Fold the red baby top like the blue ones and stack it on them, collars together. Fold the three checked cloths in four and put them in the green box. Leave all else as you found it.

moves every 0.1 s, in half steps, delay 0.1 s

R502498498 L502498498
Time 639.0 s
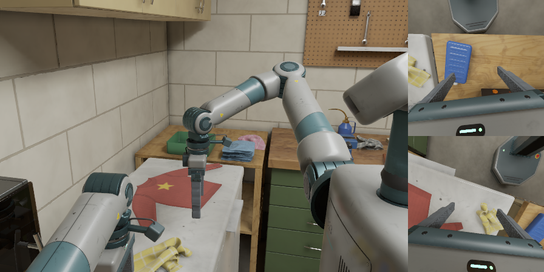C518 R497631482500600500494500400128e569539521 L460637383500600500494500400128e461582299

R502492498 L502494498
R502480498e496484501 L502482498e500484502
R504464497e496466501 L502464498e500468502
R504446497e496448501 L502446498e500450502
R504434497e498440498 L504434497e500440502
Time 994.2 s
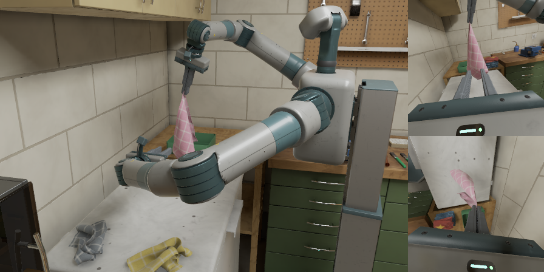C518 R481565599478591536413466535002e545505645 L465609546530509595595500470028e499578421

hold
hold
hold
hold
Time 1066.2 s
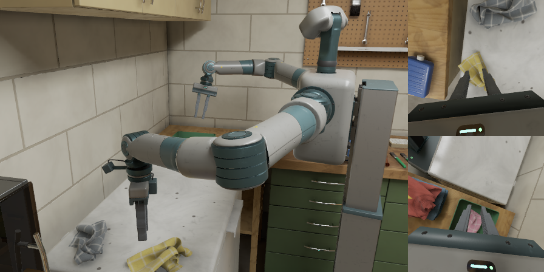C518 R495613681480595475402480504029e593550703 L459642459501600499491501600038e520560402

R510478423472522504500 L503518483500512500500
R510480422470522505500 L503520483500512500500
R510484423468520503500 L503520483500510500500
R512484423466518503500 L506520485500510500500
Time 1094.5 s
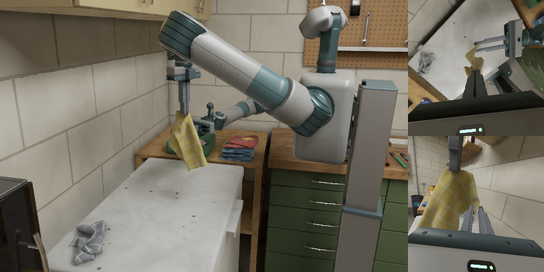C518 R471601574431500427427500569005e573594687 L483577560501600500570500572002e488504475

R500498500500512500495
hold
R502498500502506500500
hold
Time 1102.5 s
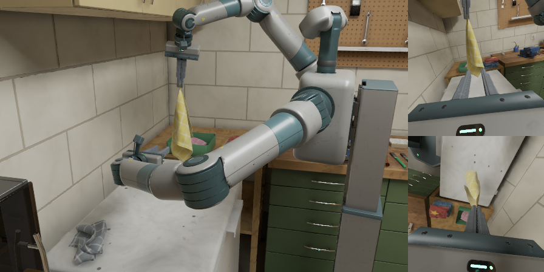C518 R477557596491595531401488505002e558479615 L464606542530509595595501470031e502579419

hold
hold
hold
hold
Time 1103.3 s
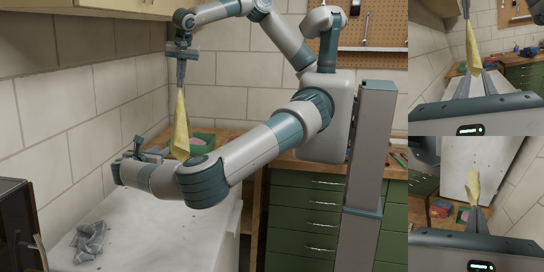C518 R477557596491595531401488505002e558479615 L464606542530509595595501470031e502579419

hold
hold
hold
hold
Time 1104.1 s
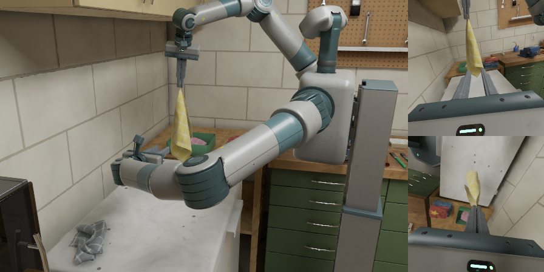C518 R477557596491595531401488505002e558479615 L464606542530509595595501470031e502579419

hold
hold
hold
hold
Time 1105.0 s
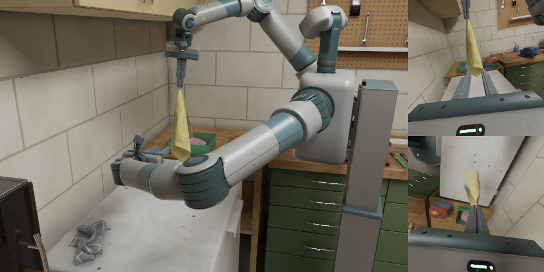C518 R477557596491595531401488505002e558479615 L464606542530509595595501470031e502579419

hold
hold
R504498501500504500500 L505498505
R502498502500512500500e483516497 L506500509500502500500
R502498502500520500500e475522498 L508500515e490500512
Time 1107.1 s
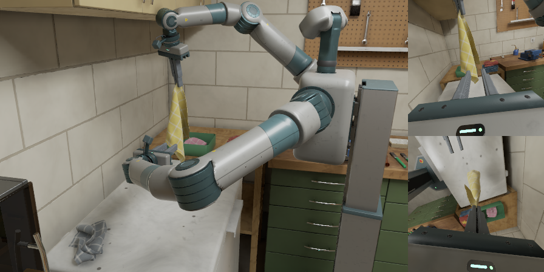C518 R476557595512595530425489565002e546490611 L470608555532504595595500468031e498584425

hold
hold
hold
hold
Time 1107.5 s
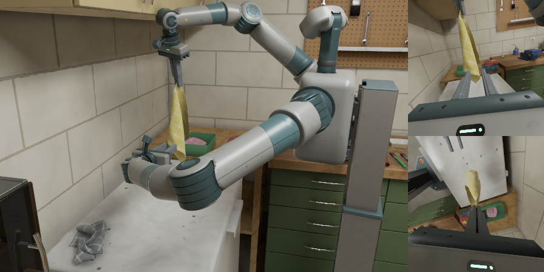C518 R476557595512595530425489565002e545490611 L469608554532504595595500468031e498584425

hold
hold
hold
hold
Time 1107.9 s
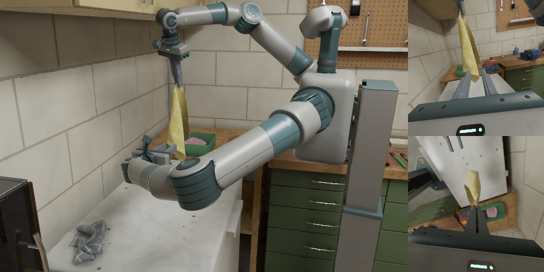C518 R476557595512595530425489565002e545490611 L469608554532504595595500468031e498584425

hold
hold
hold
hold
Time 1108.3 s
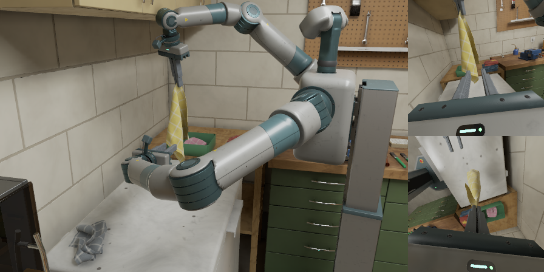C518 R476557595512595530425489565002e545490611 L469608554532504595595500468031e498584425

hold
hold
hold
hold
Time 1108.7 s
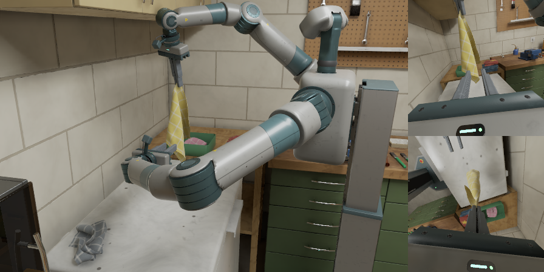C518 R476557595512595530425489565002e545490611 L469608555532504595595500468031e498584425

hold
hold
hold
hold
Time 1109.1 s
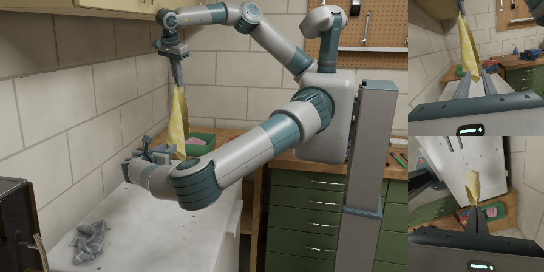C518 R476557595512595530425489565002e545490611 L469608555532504595595500468031e498584425

hold
hold
hold
hold
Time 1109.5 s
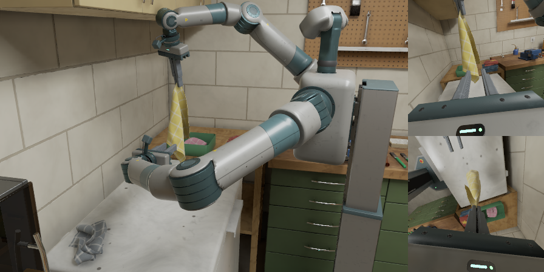C518 R476557595512595530425489565002e545490611 L469608555532504595595500468031e498584425

hold
hold
hold
hold
R504500501 L507498503500498500500
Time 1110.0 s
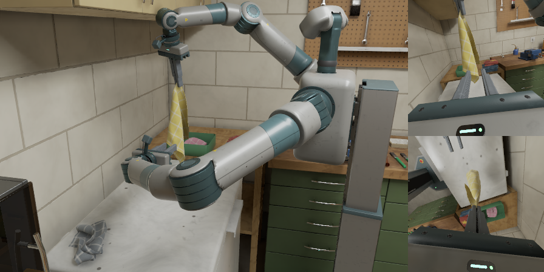C518 R476557595512595530425489565002e545490611 L469608554532504595595500468031e498584425

R506500501 L513500506500494500500
R510502498 L522502511500490500500
R514500498 L530502513500486500500
R517500495 L537500514502484500500
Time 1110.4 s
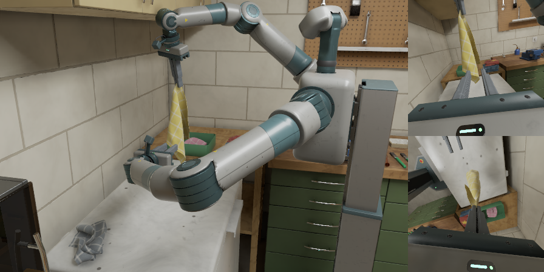C518 R476557595512595530425489565002e546490611 L471608555529504596596500471031e499584424

R517500495 L541502516502482502500
R517502495 L541502518502482502500
R515504496 L542504520502482500500
R516504498 L542504520502482500500
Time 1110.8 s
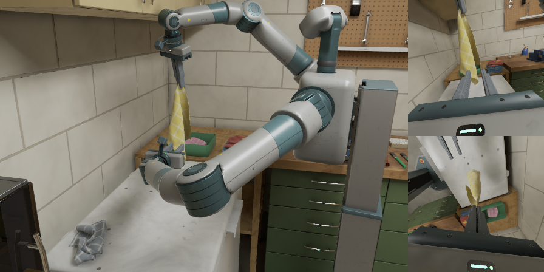C518 R478557594512595530425489565002e547488612 L477609558520503598598500480031e503585419

R516502498 L544504519502482500500
R518502497 L544502519502482500500
R517502495 L544502519502482500500
R517502495 L544504519502480500500
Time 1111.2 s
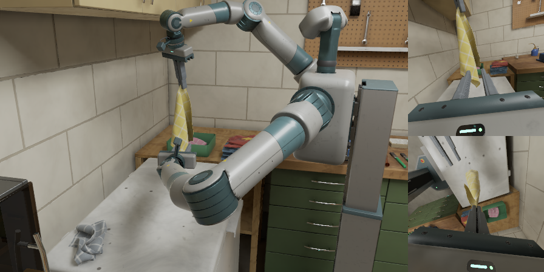C518 R480558593512595530425489565002e548487612 L483610561509502600600500491031e507588417

R515502496 L544504519502480500500
R515502496 L543504517502482500500
R515502496 L543504517502482500500
R515502496 L539504518502482500500
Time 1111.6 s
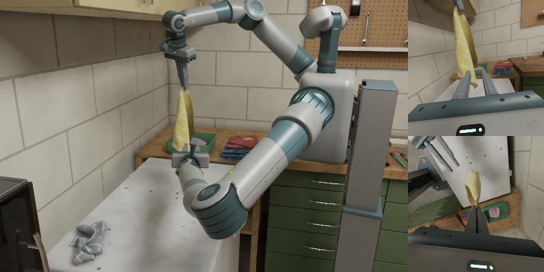C518 R482559592512595530425489565002e549486613 L490611564498501600600500502031e512596416

R514502498 L537502516502484500500
R514502498 L530500513502486502500
L524500510
R508500499 L515500506500494500500
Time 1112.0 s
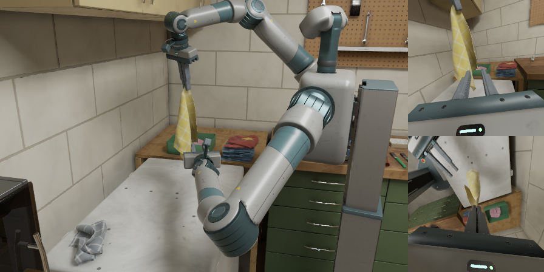C518 R484560591512595530425489565002e550485613 L496611567488501599599500512031e519608416

hold
hold
hold
hold
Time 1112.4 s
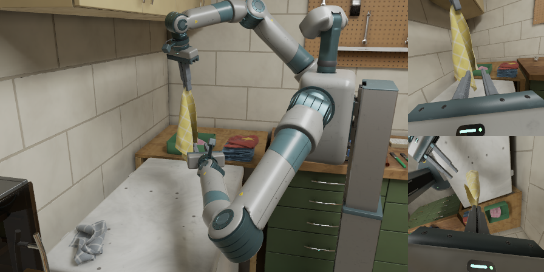C518 R485560591512595530425489565002e550485613 L497612567485501599599500515031e521611417

hold
hold
hold
hold
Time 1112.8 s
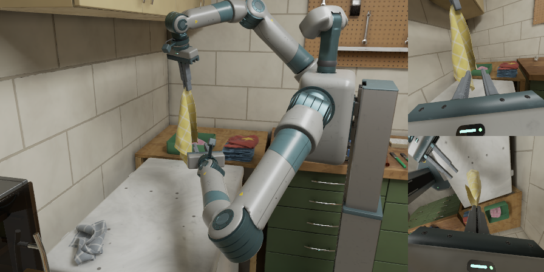C518 R485560591512595530425489565002e550485613 L498612567486500599599500514031e521611417

hold
hold
hold
hold
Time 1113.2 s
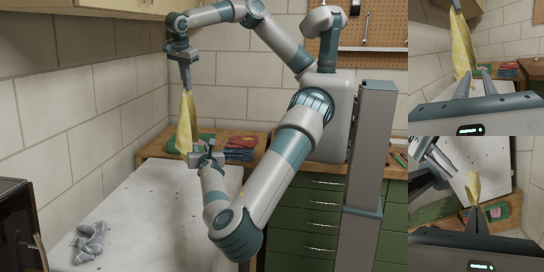C518 R485560591512595530425489565002e550485613 L497612567486500599599500514031e521611417

hold
hold
hold
hold
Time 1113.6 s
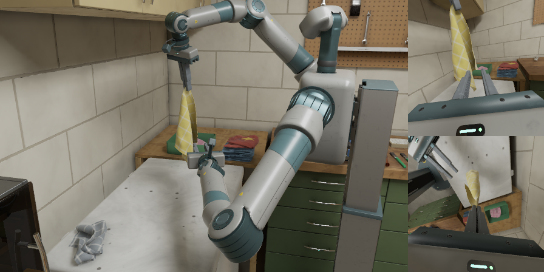C518 R485560591512595530425489565002e550485613 L497612567486500599599500514031e521611417

hold
hold
hold
hold
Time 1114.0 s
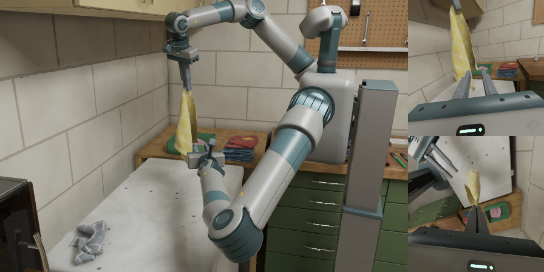C518 R485560591512595530425489565002e550485613 L497612567486500599599500514031e521611417

hold
hold
hold
hold
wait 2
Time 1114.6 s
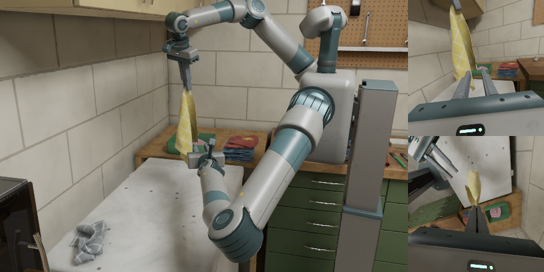C518 R485560591512595530425489565002e550485613 L497612567486500599599500514031e521611417

hold
hold
hold
hold
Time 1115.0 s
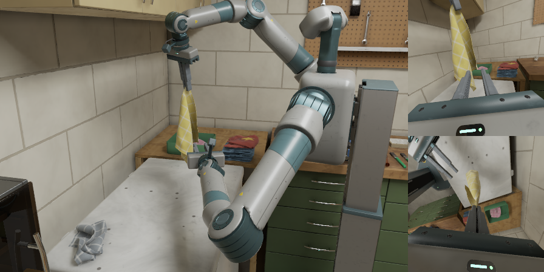C518 R485560591512595530425489565002e550485613 L497612567486500599599500514031e521611417

hold
hold
hold
hold
hold
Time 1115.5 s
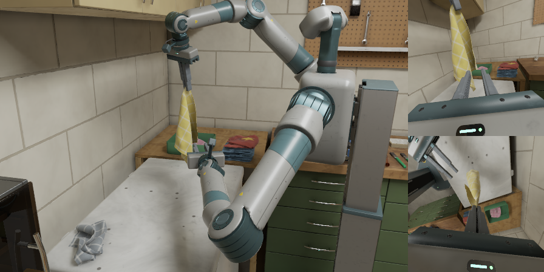C518 R485560591512595530425489565002e550485613 L497612567486500599599500514031e521611417

hold
L503498508
L502498514
L499498522
L498498529500498502500
L497498535
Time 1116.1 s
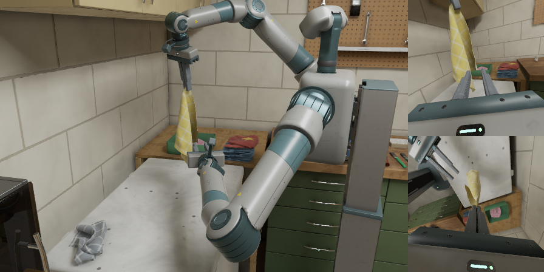C518 R485560591512595530425489565002e550485613 L497612570486500599599500514031e519612419

L500500538
L498498541500498500500
L498500541e482530541
L496498541500498500500e484530541
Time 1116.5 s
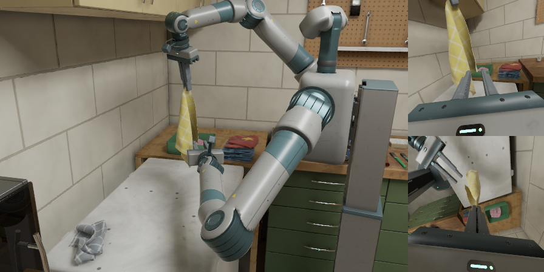C518 R485560591512595530425489565002e550485613 L497612576484500599599500516031e516616424

L498498541e484526541
L498498541e482522541
L498498541500498500500e482520541
L498500539
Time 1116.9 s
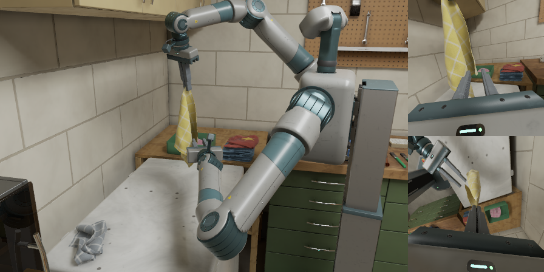C518 R485560591512595530425489565002e550485613 L496612583484500599599500516031e514621431

L499498535
L500498528
L501500520
L502498514
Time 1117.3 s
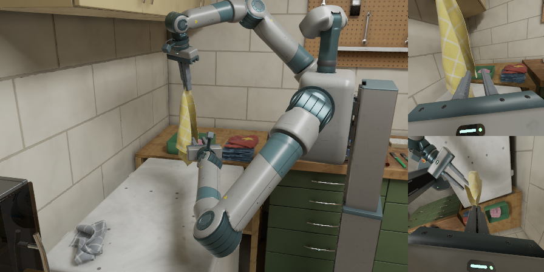C518 R485560591512595530425489565002e550485613 L495612588483500599599500517031e511624438

hold
hold
hold
L502498500
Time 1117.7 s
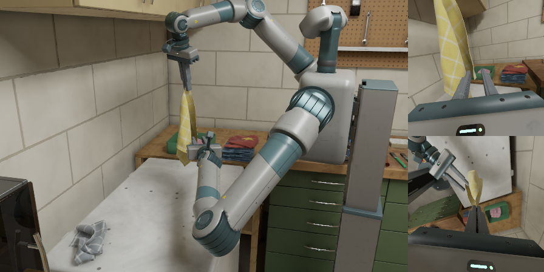C518 R485560591512595530425489565002e550485613 L495612589483500599599500517031e511624439

hold
hold
hold
hold
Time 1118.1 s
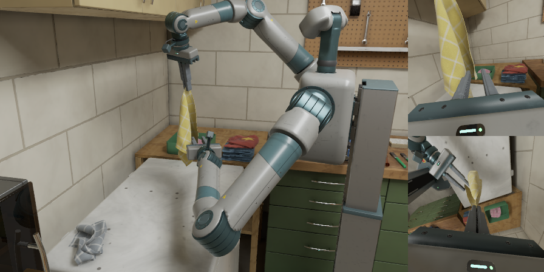C518 R485560591512595530425489565002e550485613 L495612589483500599599500517031e511624439

hold
hold
hold
hold
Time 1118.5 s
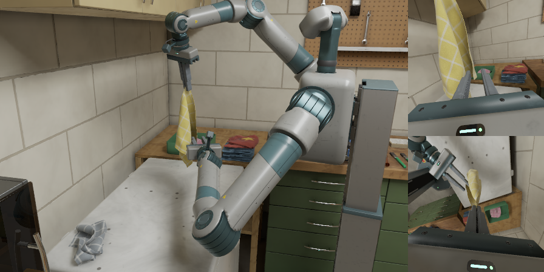C518 R485560591512595530425489565002e550485613 L495612589483500599599500517031e511624439

hold
hold
hold
hold
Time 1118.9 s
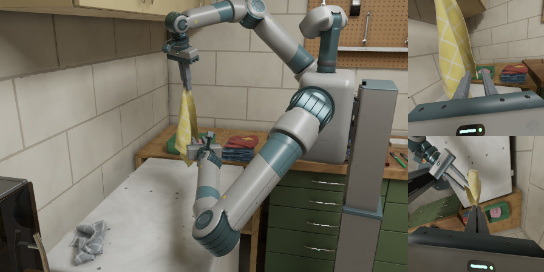C518 R485560591512595530425489565002e550485613 L495612589483500599599500517031e511624439

hold
hold
hold
hold
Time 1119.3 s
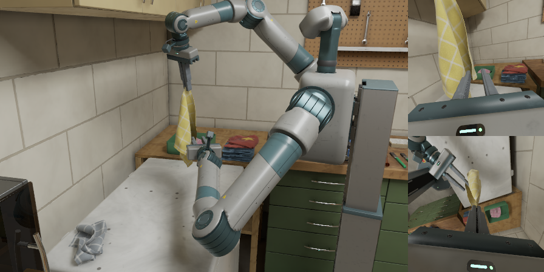C518 R485560591512595530425489565002e550485613 L495612589483500599599500517031e511624439

hold
hold
hold
hold
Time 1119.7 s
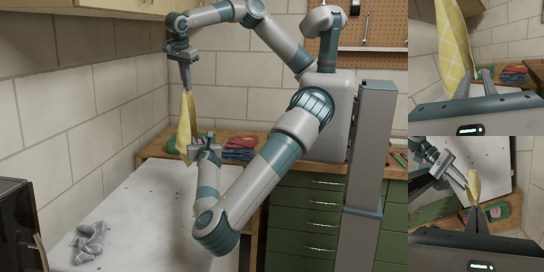C518 R485560591512595530425489565002e550485613 L495612589483500599599500517031e511624439

hold
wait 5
L502498502500500500495
hold
L502498502500500502492
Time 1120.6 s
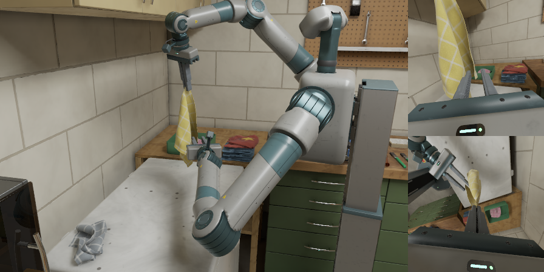C518 R485560591512595530425489565002e550485613 L495612589483500599599500517026e511624439

hold
L502498502500500500490
hold
L502498502500500500493
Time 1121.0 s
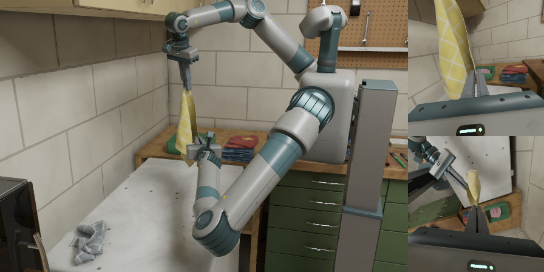C518 R485560591512595530425489565002e550485613 L495612589483500599599501517006e511624439

hold
L504500501
hold
hold
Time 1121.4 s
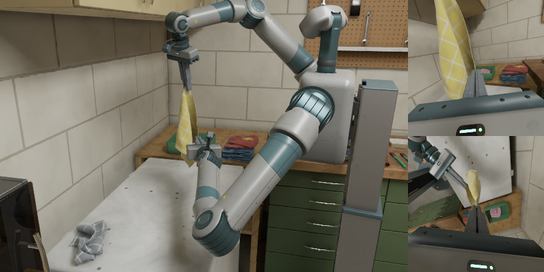C518 R485560591512595530425489565002e550485613 L495612589483500599599500517002e511624439

hold
hold
hold
hold
hold
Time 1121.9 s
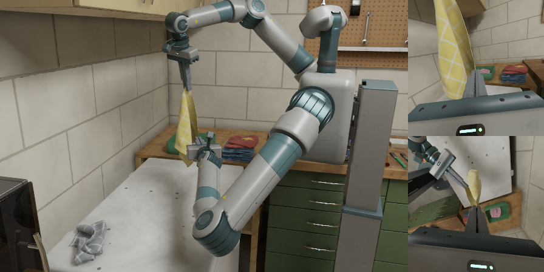C518 R485560591512595530425489565002e550485613 L495612589483500599599500517002e511625439

hold
L502498502
hold
hold
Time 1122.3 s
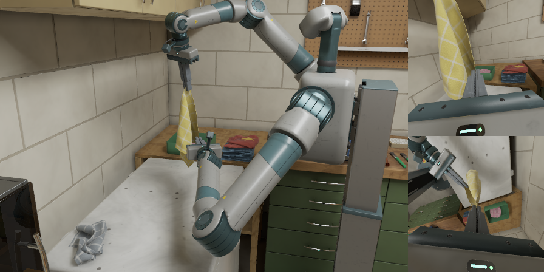C518 R485560591512595530425489565002e550485613 L495612589483500599599500517002e511625439

hold
R504498501498506502500 L504496497498502500500
R507498503497512505500 L503494493498506500500
R511498504495520509500 L502490489496512501500
